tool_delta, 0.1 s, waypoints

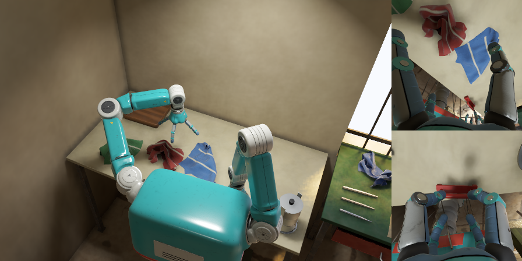R 170 1351 898, 0 100 0, 21 0 -98, 55, tips 0 -34 123, 34 0 123, 0 34 123, -34 0 123. L -81 1222 1219, 0 100 0, 36 0 93, 126, tips 0 73 123, 96 0 109, 0 -73 123, -96 0 109. Base. Camera 1460, 0 71 71, 100 0 0

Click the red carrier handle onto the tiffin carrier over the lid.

R500500514500500501488t500507500i493500500m500494500r507500500 L500501500500500499500t500500500i500500500m500501500r500500500 B500500501
